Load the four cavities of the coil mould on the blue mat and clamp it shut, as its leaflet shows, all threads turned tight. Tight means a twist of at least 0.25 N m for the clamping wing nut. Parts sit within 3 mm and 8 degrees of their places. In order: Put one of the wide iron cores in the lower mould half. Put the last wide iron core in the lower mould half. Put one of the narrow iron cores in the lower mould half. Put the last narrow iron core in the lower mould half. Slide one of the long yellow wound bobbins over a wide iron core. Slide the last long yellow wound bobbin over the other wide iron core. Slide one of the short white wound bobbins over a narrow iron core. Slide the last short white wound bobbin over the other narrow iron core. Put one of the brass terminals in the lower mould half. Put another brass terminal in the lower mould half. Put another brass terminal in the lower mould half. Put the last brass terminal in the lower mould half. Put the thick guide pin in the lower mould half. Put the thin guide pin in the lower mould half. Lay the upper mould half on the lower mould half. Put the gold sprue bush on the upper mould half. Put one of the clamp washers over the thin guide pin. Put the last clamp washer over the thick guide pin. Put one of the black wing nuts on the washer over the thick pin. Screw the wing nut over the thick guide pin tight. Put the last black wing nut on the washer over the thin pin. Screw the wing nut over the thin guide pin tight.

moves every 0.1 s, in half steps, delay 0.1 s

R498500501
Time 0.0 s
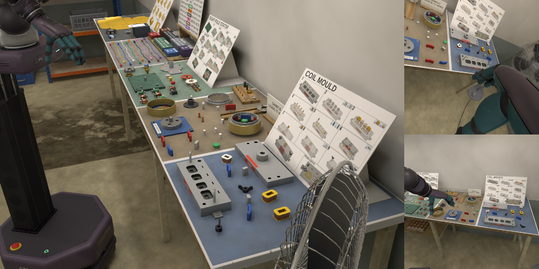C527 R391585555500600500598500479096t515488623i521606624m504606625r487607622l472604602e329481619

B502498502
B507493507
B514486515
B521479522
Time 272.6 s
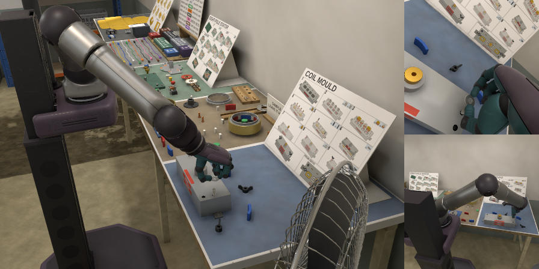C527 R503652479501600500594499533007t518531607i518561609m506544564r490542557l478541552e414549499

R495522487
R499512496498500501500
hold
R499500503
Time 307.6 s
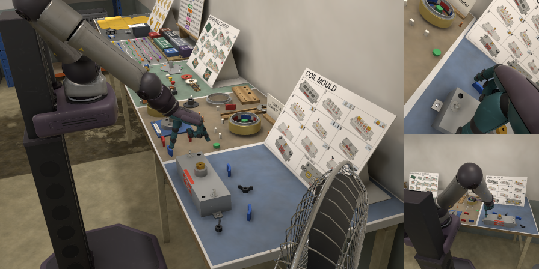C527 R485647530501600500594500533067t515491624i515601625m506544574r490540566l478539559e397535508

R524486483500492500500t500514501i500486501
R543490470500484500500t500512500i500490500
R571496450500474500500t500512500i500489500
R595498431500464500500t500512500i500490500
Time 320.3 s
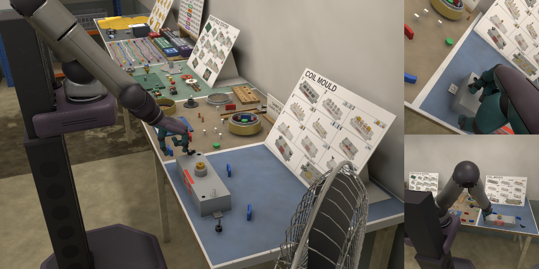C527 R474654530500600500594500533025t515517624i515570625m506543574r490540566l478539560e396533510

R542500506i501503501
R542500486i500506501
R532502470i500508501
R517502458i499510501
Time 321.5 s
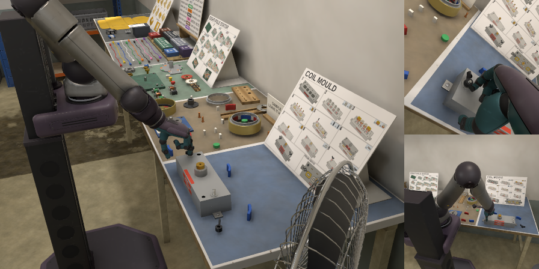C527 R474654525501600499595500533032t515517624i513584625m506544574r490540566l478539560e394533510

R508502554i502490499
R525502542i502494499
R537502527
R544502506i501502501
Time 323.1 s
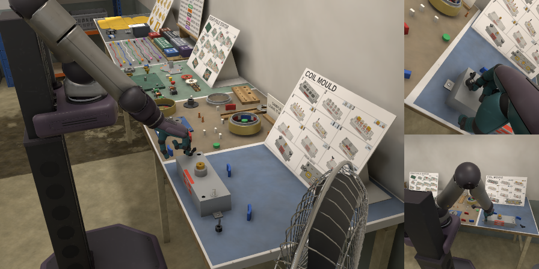C527 R474654525501600499595500532030t515517624i513581626m506544574r490540566l478539560e394534510

Ri502495499
R499502509
hold
Ri501502501
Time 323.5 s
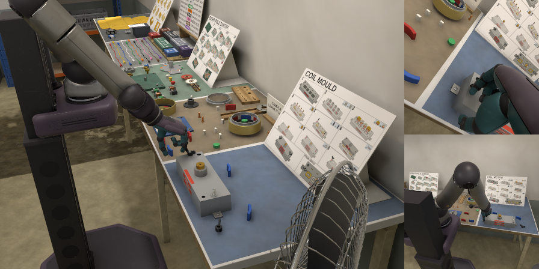C527 R473654530500600500594500533025t515517624i515571624m506543574r490540566l478539560e394533510

Ri501503501
R505500509i501504501
R516502522i501504501
R531502527i501505501
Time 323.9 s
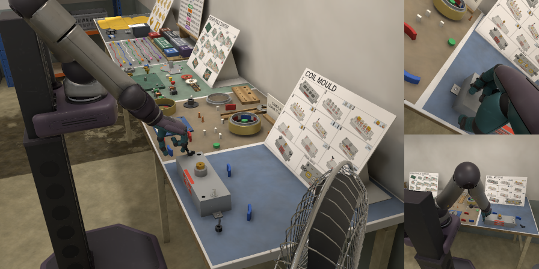C527 R473654530500600500594500533026t515517624i516573625m506544574r490540566l478539560e395533510

R541502522
R546502505i500505500
R542502486i499505500
R532500470i499506500
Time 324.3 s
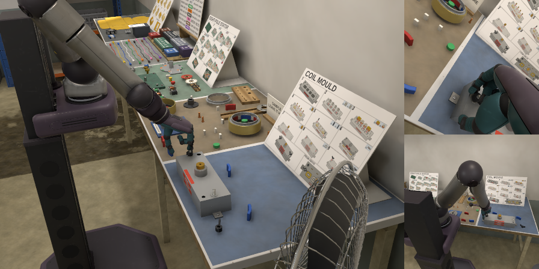C527 R479655533500600500594500533027t515517624i516575626m506544574r490540566l478539560e402534510

R515500457500500500500
R497500454i498504499e494500500
R477500459i498502499e479498501
R465500472i498500499e469496502
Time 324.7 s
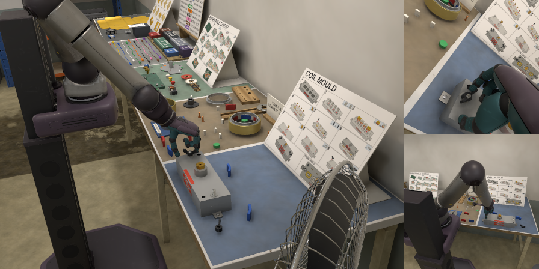C527 R481655527500600500594500534030t515517624i516581625m506544574r490540566l478539560e402534509

R456500488i499497500e460498501
R456500507i499494500e460498501
R460500525i500492500e469496502
R473500539i501490500e484496503
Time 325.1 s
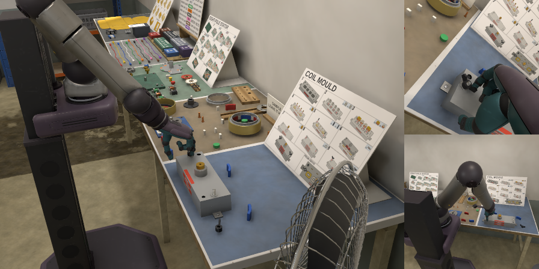C527 R476655525500600500594500533032t515517624i513584625m506544574r490540566l478539560e396534509

R488500551i502489500e503498503
R505500557i503489500e520500502
R523502549e536502500
R537502527i502498500e544502499
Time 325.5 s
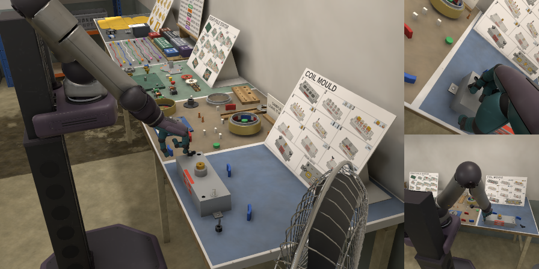C527 R474655530500600500595500532026t515517624i514573625m506543574r490540566l478539560e396533510

R544502506i501503501e545502501
R540502486i500506501e536502500
R530500471i499508501e523504498
R515500459i499508500
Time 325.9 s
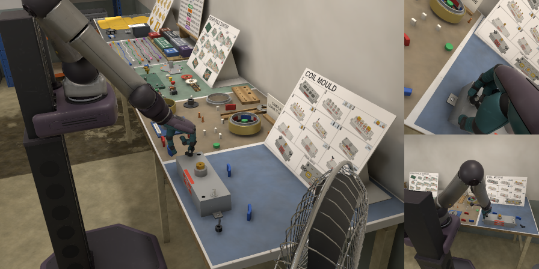C527 R480655532500600500594500534024t515517624i516569625m506544574r490540566l478539560e403534510

R497500454i499507500
R486500458i498506500
hold
Ri498499500
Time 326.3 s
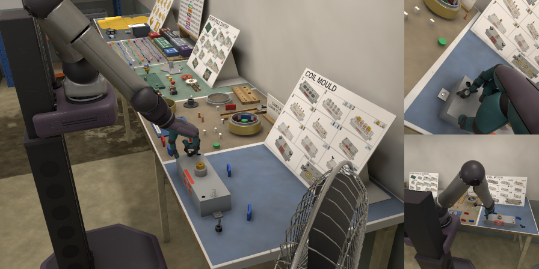C527 R481655526500600500594500534030t515517624i516581626m506544574r490540566l478539560e402534509

Ri499495500
Ri499493500
Ri499492500
Ri500491499
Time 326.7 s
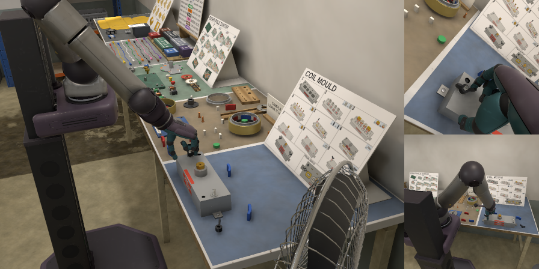C527 R480655525500600500594500534031t515517624i515582626m506544574r490540566l478539560e401534509

Ri500490499
R494500496i500490499
R489500493i500490499
R485498493i500489499
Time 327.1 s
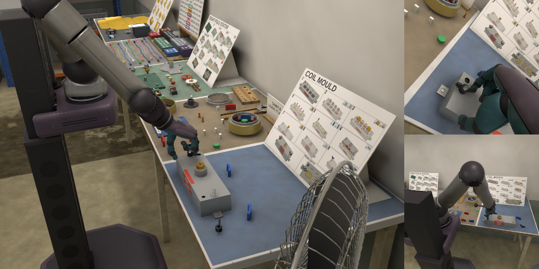C527 R480655525500600500594500534030t515517624i515580625m506544574r490540566l478539560e401534509

R483498493i501488499
R481498494
R480500496i501486498
R478500497i501484498
